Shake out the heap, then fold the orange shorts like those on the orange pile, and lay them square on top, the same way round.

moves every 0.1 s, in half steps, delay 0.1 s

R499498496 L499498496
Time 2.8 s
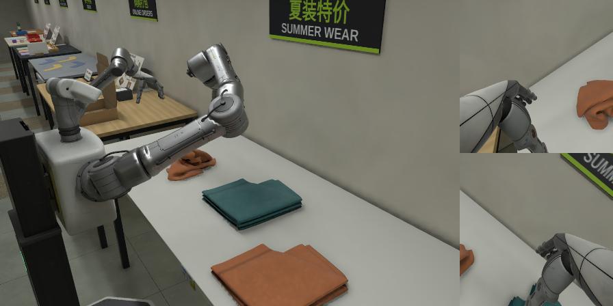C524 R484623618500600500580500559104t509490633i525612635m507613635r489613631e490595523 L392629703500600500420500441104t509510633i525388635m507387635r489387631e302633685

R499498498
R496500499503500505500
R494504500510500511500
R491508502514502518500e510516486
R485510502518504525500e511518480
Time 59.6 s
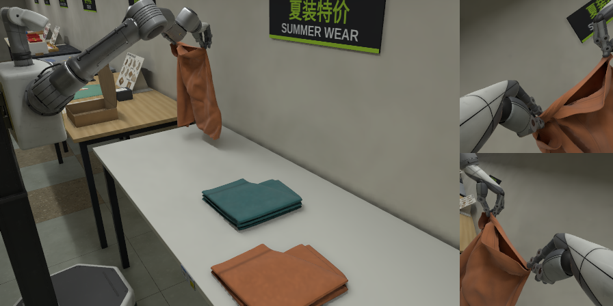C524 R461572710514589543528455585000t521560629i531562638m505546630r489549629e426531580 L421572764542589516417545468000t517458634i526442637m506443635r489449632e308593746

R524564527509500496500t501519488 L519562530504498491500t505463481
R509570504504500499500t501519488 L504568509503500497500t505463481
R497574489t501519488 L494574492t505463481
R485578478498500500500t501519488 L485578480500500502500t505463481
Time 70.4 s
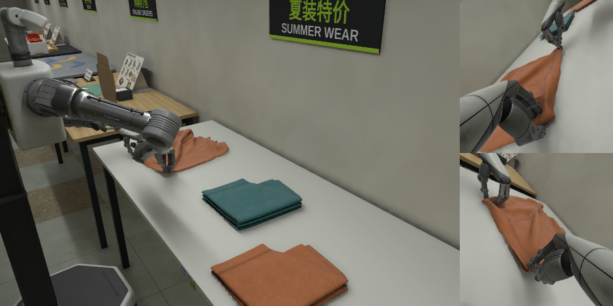C524 R414692637501600505532495595000t521560629i531562638m505546630r489549629e437607535 L367697696506600499401506515021t515469634i525431635m506433635r489438632e255651724

Rt501519488 Lt501496500i500505500r500506499
Rt501519488 Li500505500m500504501r500506500
Rt501519488 Lt501496501i500505500m500504501r500505500
Rt501519488 Lt501496501i500506500m500504501
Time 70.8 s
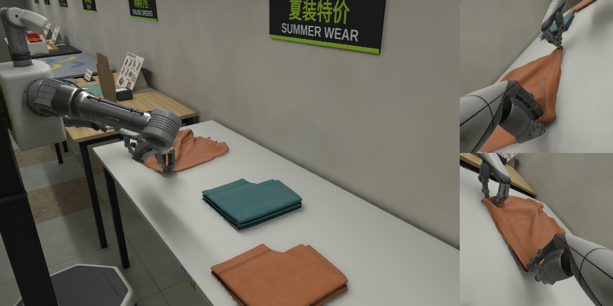C524 R414692637501600505532495595000t521560629i531562638m505546630r489549629e437607535 L367697696506600499401506515012t516465634i525437636m506437635r489446632e255651724

Rt501519488 Lt501495500i500506500m500505500
Rt501519488 Lt501493500i500506500m500506500
Rt501519488 Lt501493499i500507499m500506499
Rt501519488 Lt501492499i500508498m500506499
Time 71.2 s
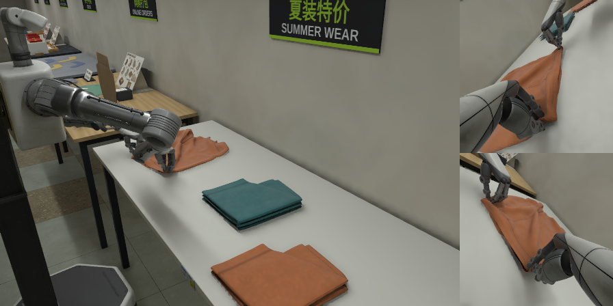C524 R414692637501600505532495595000t521560629i531562638m505546630r489549629e437607535 L367697696506600499401506515004t517461635i525441636m506441636r489448631e255651724

Rt501519488 Lt501495499i499504499m500502499
Rt501519488 Lt502482494i497509496m500505497
Rt501519488 Lt504469487i495516493m499509495
Rt501519488 Lt506459480i494522490m499513494
Rt501519488 Lt505460480
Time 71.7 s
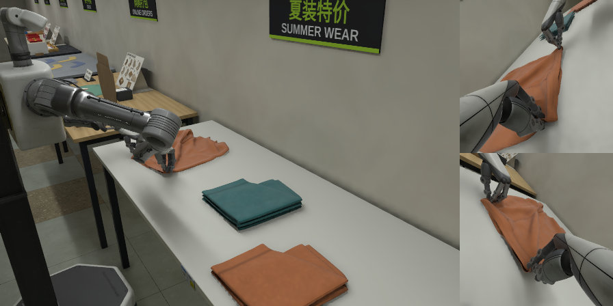C524 R414692637501600505532495595000t521560629i531562638m505546630r489549629e437607535 L367697697506600499401506515000t517459635i524445636m507443636r489449631e255651724

Rt501519488 Lt505460480i495522489
Rt501519488 Lt505460480
Rt501519488 Lt505460480
Rt501519488 L497504497500500502500t505461480
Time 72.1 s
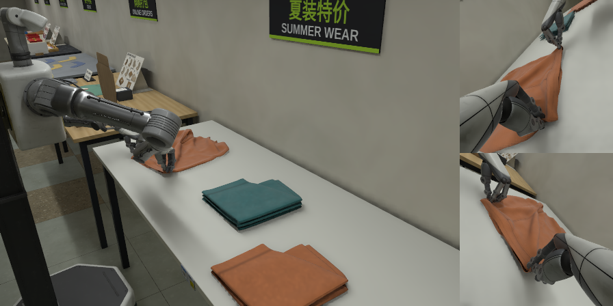C524 R414692637501600505532495595000t521560629i531562638m505546630r489549629e437607535 L367697697506600499401506515000t517458635i526445636m508443636r489449631e255651724

Rt501519488 Lt505461480
Rt501519488 Lt505461480
Rt501519488 Lt505461480
Rt501519488 Lt505461480
Rt501519488 Lt505461480
Rt501519488 Lt505461480
Rt501519488 Lt505461480
Rt501519488 Lt505461480
Rt501519488 Lt505461480
Rt501519488 Lt505461480
Rt501519488 Lt505461480
Rt501519488 Lt505461480
Rt501519488 Lt505461480
Rt501519488 Lt505461480
Rt501519488 Lt505461480
Rt501519488 Lt505461480
Rt501519488 Lt505461480
Rt501519488 L498494500500500502500t505461480
Rt501519488 L499476498501500504500t505461480
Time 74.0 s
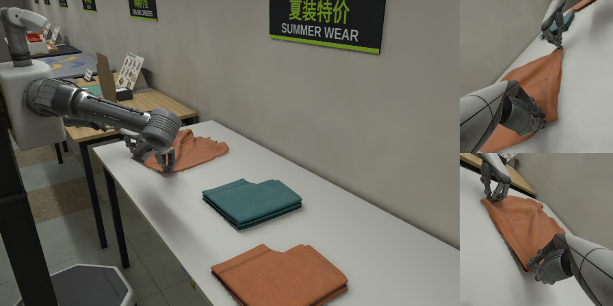C524 R414692637501600505532495595000t521560629i531562638m505546630r489549629e437607535 L367697697506600499401506515000t517458635i526445636m508443636r489449631e255651724

Rt501519488 L500460498500500506500t505461480
Rt501519488 L502452499500500506500t505461480
Rt501519488 L504450499500500506500t505461480m498513493
Rt501519488 L505450497502500507500t505461480
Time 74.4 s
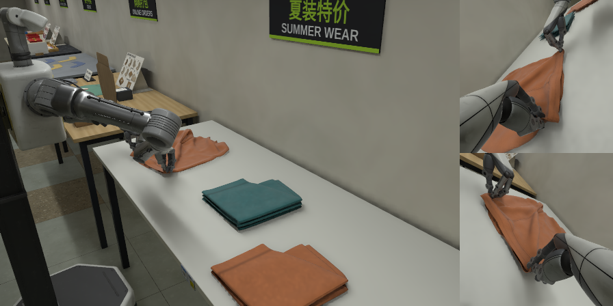C524 R415692637501600505532495595000t521560629i531562638m505546630r489549629e437607535 L368689697502600500401502515000t517458635i526445636m508443636r489449631e259647729

Rt501519488 L505450497502500507500t505461480
Rt501519488 L507452498500500508500t505461480
Rt501519488 L508452500500500508500t505461480
Rt501519488 L510452501502500509500t505461480
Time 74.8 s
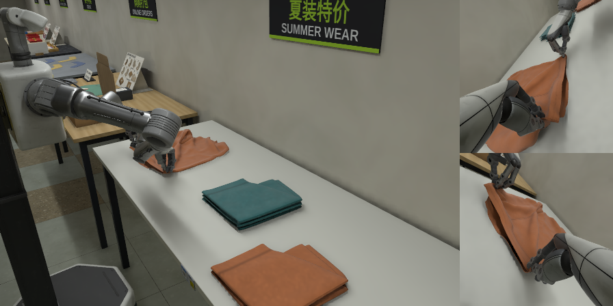C524 R414692637501600505532495595000t521560629i531562638m505546630r489549629e437607535 L369680696497600500401497515000t517458635i526444636m507444636r489449631e264643732

Rt501519488 L512452501502500509500t505461480
Rt501519488 L513452499502500509500t505461480
Rt501519488 L515454500500500508500t505461480
Rt501519488 L516454500500500508500t505461480
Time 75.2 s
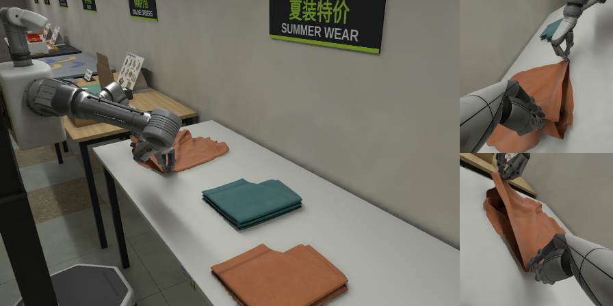C524 R414692637501600505532495595000t521560629i531562638m505546630r489549629e437607535 L371670697491600502402491515000t517458635i526444636m507444636r489449631e273637737

Rt501519488 L512462501500500506500t505461480
Rt501519488 L506478500t505462480
Rt501519488 L500492500t505462480
Rt501519488 Lt505462480
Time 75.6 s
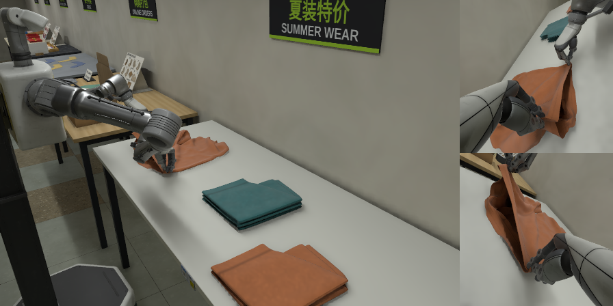C524 R415692637501600505532495595000t521560629i531562638m505546630r489549629e437607535 L374663697487599502402487515000t517457635i526444636m507444636r489449631e280633739

Rt501519488 Lt505462480
Rt501519488 Lt505462480
Rt501519488 L500508500t505462480
Rt501519488 L502522500t505462480
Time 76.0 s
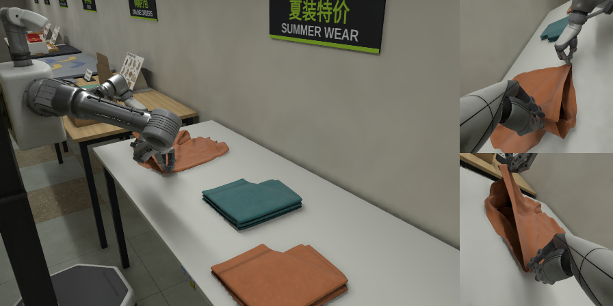C524 R414692637501600505532495595000t521560629i531562638m505546630r489549629e437607535 L374663697487599502402487515000t517457635i526444636m507444636r489449631e280633739

Rt501519488 L504534501t505462480
Rt501519488 L504536499t505462480
Rt501519488 L504536499t505462480
Rt501519488 L504536499t505462480
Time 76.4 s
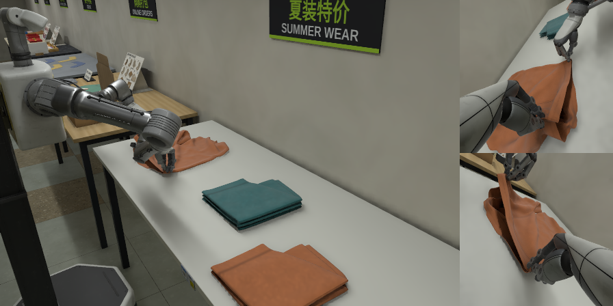C524 R415692637501600505532495595000t521560629i531562638m505546630r489549629e437607535 L375671697487599502402487515000t517457635i526444636m507444636r489449631e279637737

Rt501519488 L504536499t505462480
Rt501519488 L504536499t505462480
Rt501519488 L504536499t505462480
Rt501519488 L505536497t505462480
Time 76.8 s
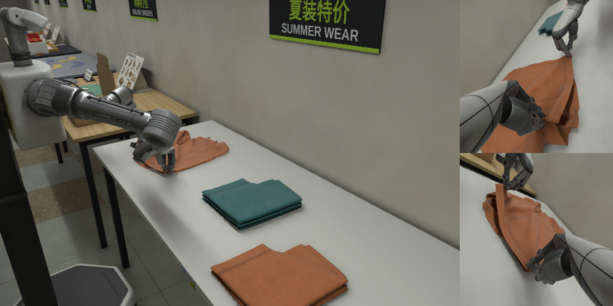C524 R415692637501600505532495595000t521560629i531562638m505546630r489549629e437607535 L377679697487599502402486515000t517457635i526444636m507444636r489449631e279640735

Rt501519488 L507536498t505462480
Rt501519488 L507534498t505462480
Rt501519488 L505534495t505462480
Rt501519488 L505536495t505462480
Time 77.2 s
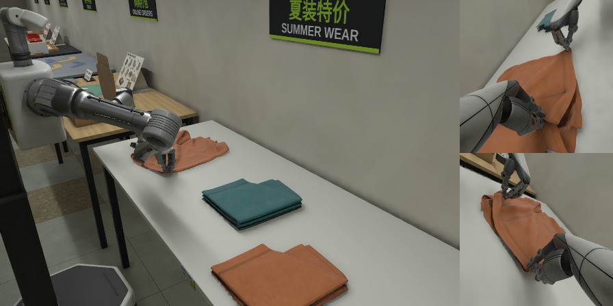C524 R415692637501600505532495595000t521560629i531562638m505546630r489549629e437607535 L378686697487599502402487515000t517457635i526444636m507444636r489449631e279644732

Rt501519488 L503528497t505462480
Rt501519488 Lt505462480
Rt501519488 Lt505462480
Rt501519488 L498498500t505462480
